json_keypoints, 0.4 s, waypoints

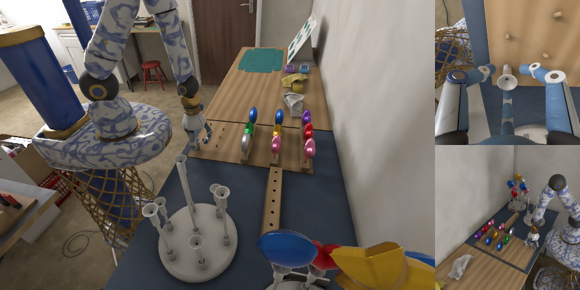R 315 107 38, 0 1 -100, 87 -49 0, 46, tips 0 -31 146, 27 16 146, -27 16 147. Base. Camera 601 -533 600, -23 73 -64, 97 24 -7
{"arm": {"points": [314.4, 105.9, 158.0, 285.8, 122.8, 38.1, 343.4, 90.4, 38.0], "thumb": [0.0, -30.7, 146.3], "index": [26.8, 15.9, 146.2], "middle": [-26.8, 15.8, 146.7]}, "base": [0.0, 0.0, 0.000]}

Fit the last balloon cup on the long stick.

{"arm": {"points": [314.6, 106.6, 151.5, 286.9, 123.9, 31.3, 344.4, 91.0, 31.6], "thumb": [0.0, -30.8, 146.3], "index": [26.9, 15.9, 146.1], "middle": [-27.2, 16.3, 146.7]}, "base": [0.1, 0.1, 0.000]}
